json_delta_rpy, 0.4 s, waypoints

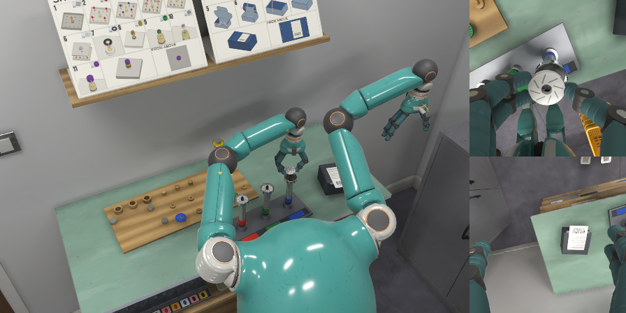R 341 -491 405, 0 0 -100, 0 100 0, 126, tips 0 -75 146, 12 74 147, -12 74 147. L 460 -136 214, 0 0 -100, -23 -97 -1, 34, tips 0 26 145, 12 -26 146, -12 -25 146. Base. Camera -671 374 1376, 72 -19 -67, -26 -96 -1

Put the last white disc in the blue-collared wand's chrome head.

{"right": {"position": {"x": 0.6, "y": 0.6, "z": 0.1}}, "left": {"position": {"x": -3.4, "y": -3.5, "z": -11.1}, "rotation": {"roll": -0.1, "pitch": 0.2, "yaw": 0.0}, "grip": 0.15, "thumb": {"thumb_x": 0.0, "thumb_y": -8.5, "thumb_z": -2.5}, "index": {"index_x": 0.0, "index_y": 5.9, "index_z": -1.6}, "middle": {"middle_x": 0.0, "middle_y": 6.0, "middle_z": -1.4}}}
